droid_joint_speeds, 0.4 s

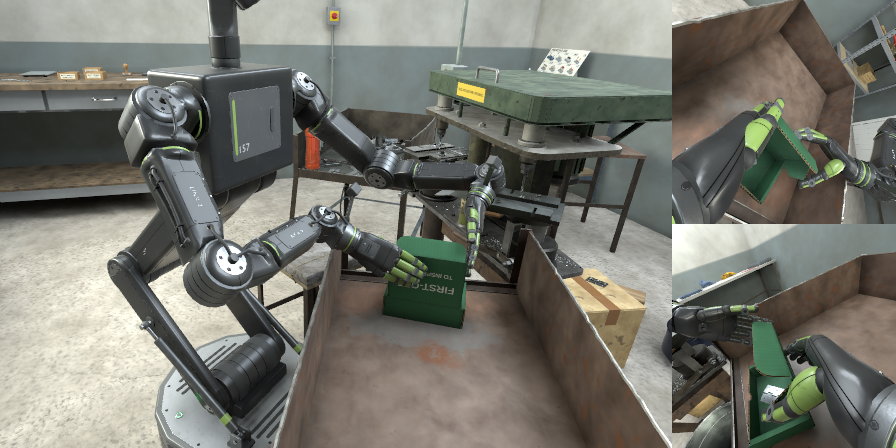R joints 48 20 -92 110 -13 -66 144, 429 108 758, 27 76 -59, 95 -33 1, 89, tips 16 -5 124, 21 99 125, 4 98 125, -13 99 122, -28 99 105. L joints 42 25 -15 60 87 -102 19, 487 171 813, -68 -67 -29, -70 49 51, 30, tips 55 -104 75, 27 -145 96, 4 -153 102, -17 -144 99, -40 -123 85. Torso joints 330. Base. Camera 740 -744 1253, -46 79 -41, 86 51 2

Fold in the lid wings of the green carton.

[-0.08, -0.07, 0.04, 0.00, -0.07, -0.20, 0.04, 0.26, -0.002, 0.003, 0.000, 0.001, -0.003, 0.001, 0.000, 0.000, 0.000, 0.000, 0.000, 0.000, 0.000, 0.000, 0.000, 0.00, 0.00, 0.00, 0.00, 0.00, 0.00, 0.00, 0.70, 0.000, 0.000, 0.000, 0.000, 0.000, 0.000, 0.002, -0.006, -0.013, -0.002, -0.001, -0.003, 0.000, 0.000, 0.000, 0.000, 0.000, 0.000, 0.000]
